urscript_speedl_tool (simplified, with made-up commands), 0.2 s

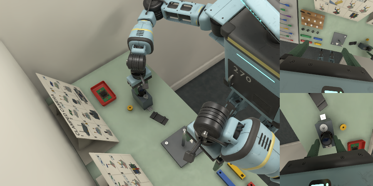R -96 1093 754, 0 100 0, -82 0 -57, 46. L 120 803 305, 0 100 0, -58 0 81, 110. Base. Camera 1208, -8 83 55, 100 9 0

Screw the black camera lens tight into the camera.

right: speedl(in_tool([-0.001, -0.017, -0.171, 0.01, 0.00, -0.74]), a=5)
right: rq_move(149)
left: speedl(in_tool([0.000, 0.000, 0.000, 0.00, 0.00, 0.00]), a=5)
left: rq_move(0)
set_base([0.000, 0.000, 0.00])
